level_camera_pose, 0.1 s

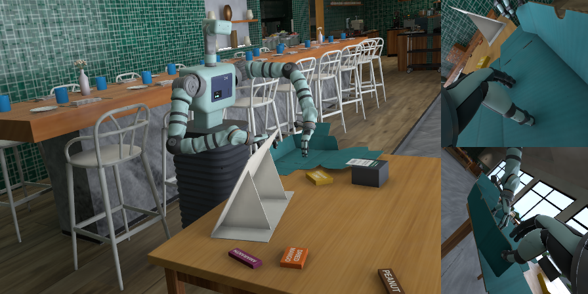R 185 568 1969, 52 85 12, 82 -53 21, 30, tips 13 17 104, 18 60 105, 3 60 105. L 367 628 2064, 1 100 -2, 35 2 94, 74, tips 13 4 105, 18 -83 105, 4 -81 105. Base. Camera 642, -3 26 96, 100 10 0
R546642742552585512582447521030t500500500i500500500m500500500 L592657766501600498535502594074t500500500i500500500m500500500 B500500500

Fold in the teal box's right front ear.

R551640743549585521578447533031t499500500m499501500 L591661766501600502535498594079t501499500m498488500
